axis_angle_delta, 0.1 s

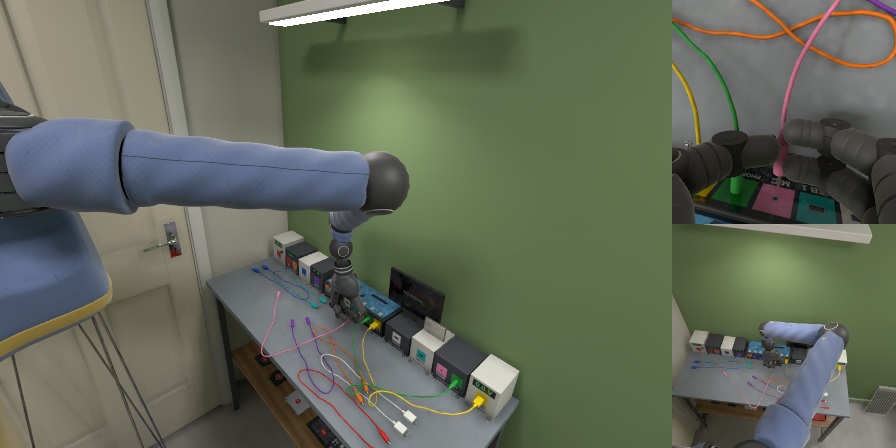R 758 -325 45, -2 -19 -98, 9 98 -19, 1, tips 0 -14 159, 15 8 160, -15 10 161. Base. Camera 37 -882 814, 69 60 -41, 66 -75 1

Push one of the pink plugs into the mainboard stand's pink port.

position: 0.2 0.0 0.0; rotation: -1.00 0.04 0.01 0.6; gripper: 0.0; thumb: 0.0 2.0 -1.5; index: 0.0 -1.5 -0.9; middle: 0.0 -1.8 -1.1
base: 0.0 0.0 0.0
